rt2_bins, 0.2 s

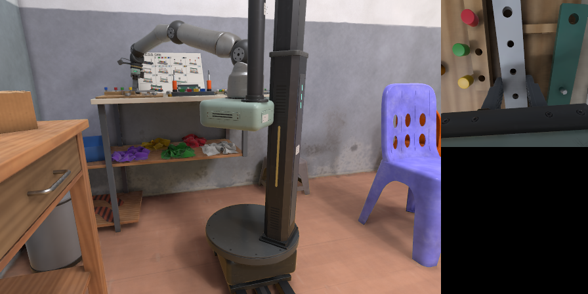R 780 -64 829, 12 13 -98, 74 -68 0, 35. Base. Camera -402 906 876, 51 -82 -26, -85 -52 -1

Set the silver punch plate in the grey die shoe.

0 128 128 130 128 128 128 255 128 128 128
